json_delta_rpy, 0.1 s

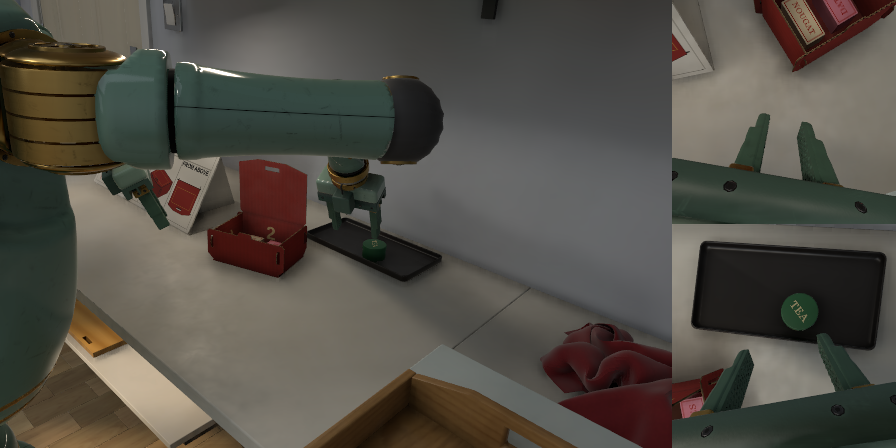R 598 -311 80, 42 1 -91, 3 -100 0, 67. L 416 -9 94, 32 -27 -91, -68 -74 -2, 30. Base. Camera -258 -651 478, 84 37 -39, 43 -90 6

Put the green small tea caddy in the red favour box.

{"right": {"position": {"x": 10.9, "y": -7.1, "z": -4.2}}}
